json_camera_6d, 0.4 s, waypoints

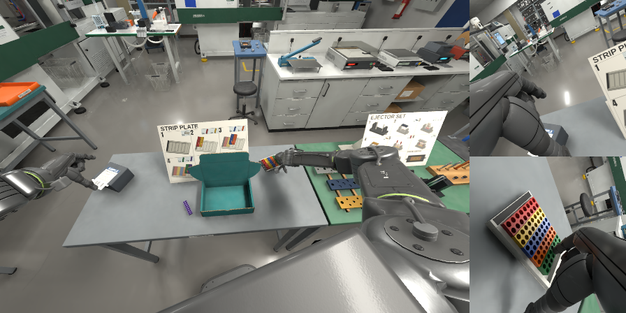R 256 48 871, 32 56 76, -37 -67 65, 61, tips 13 -10 103, 9 90 103, 6 36 62, -8 34 55, -18 33 50. L -405 42 446, 11 33 94, 38 86 -34, 59, tips 13 10 103, 13 -86 105, 5 -36 62, -9 -34 56, -18 -33 50. Base. Head -19 50. Camera 725, 0 -64 -77
{"right": {"position": [0.256, 0.048, 0.871], "rotation": [-0.873, 0.488, 0.008, -0.369, -0.669, 0.645], "gripper": 0.061, "thumb": [0.013, -0.010, 0.103], "index": [0.009, 0.090, 0.103], "middle": [0.006, 0.036, 0.062], "ring": [-0.008, 0.034, 0.055], "little": [-0.018, 0.033, 0.050]}, "left": {"position": [-0.405, 0.042, 0.446], "rotation": [0.920, -0.391, 0.030, 0.377, 0.860, -0.344], "gripper": 0.059, "thumb": [0.013, 0.010, 0.103], "index": [0.013, -0.086, 0.105], "middle": [0.005, -0.036, 0.062], "ring": [-0.009, -0.034, 0.056], "little": [-0.018, -0.033, 0.050]}, "base": [0.000, 0.000, 0.000], "head": [-0.332, 0.874]}

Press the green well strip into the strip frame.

{"right": {"position": [0.258, 0.038, 0.860], "rotation": [-0.872, 0.490, 0.004, -0.368, -0.659, 0.657], "gripper": 0.059, "thumb": [0.013, -0.010, 0.103], "index": [0.015, 0.088, 0.104], "middle": [0.006, 0.036, 0.062], "ring": [-0.008, 0.034, 0.054], "little": [-0.018, 0.033, 0.050]}, "left": {"position": [-0.404, 0.040, 0.449], "rotation": [0.920, -0.391, 0.031, 0.377, 0.860, -0.345], "gripper": 0.059, "thumb": [0.013, 0.010, 0.104], "index": [0.013, -0.089, 0.104], "middle": [0.005, -0.037, 0.061], "ring": [-0.009, -0.034, 0.055], "little": [-0.018, -0.033, 0.050]}, "base": [0.000, 0.000, 0.000], "head": [-0.331, 0.874]}
